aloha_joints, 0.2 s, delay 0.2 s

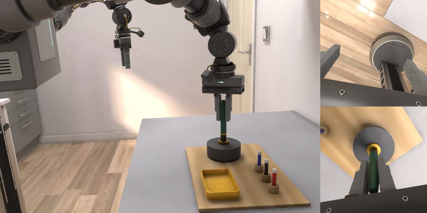R joints 102 10 -127 69 -61 23 -82, 632 -172 133, 0 0 -100, -80 59 0, 16. L joints 136 54 -132 135 -71 16 -10, 381 360 254, -1 0 -100, 9 -100 0, 110. Torso joints 759. Camera 337 -921 378, 14 96 -25, 99 -16 -6
[2.369, 0.940, -2.296, 2.361, -1.231, 0.284, -0.180, 1.00, 1.778, 0.169, -2.211, 1.198, -1.068, 0.398, -1.440, 0.14, 0.759]

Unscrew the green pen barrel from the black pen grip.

[2.371, 0.941, -2.296, 2.360, -1.232, 0.287, -0.181, 1.00, 1.809, 0.157, -2.282, 1.226, -0.993, 0.432, -2.386, 0.00, 0.758]
